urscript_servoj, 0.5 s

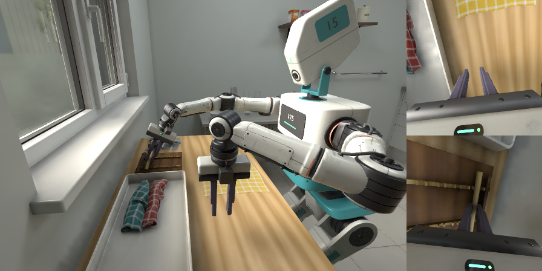R joints 95 11 -98 43 -97 65 -56, 744 -138 30, 47 1 -88, 88 2 47, 14. L joints 99 58 -85 95 -80 99 -50, 474 303 76, 1 -9 -100, -100 -1 -1, 32. Torso joints 212. Base. Camera 561 803 485, -7 -94 -34, -100 8 -1
servoj([1.6575, 0.1930, -1.7029, 0.7538, -1.6986, 1.1380, -0.9753]) # right
rq_move(228) # right
servoj([1.7263, 1.0046, -1.4763, 1.6600, -1.4002, 1.7270, -0.8767]) # left
rq_move(191) # left
set_torso([0.212])
set_base([0.000, 0.000, 0.0000])

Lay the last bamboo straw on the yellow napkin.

servoj([1.7019, 0.2016, -1.6903, 0.7721, -1.6845, 1.1834, -0.9765]) # right
rq_move(234) # right
set_base([0.000, 0.000, 0.0002])
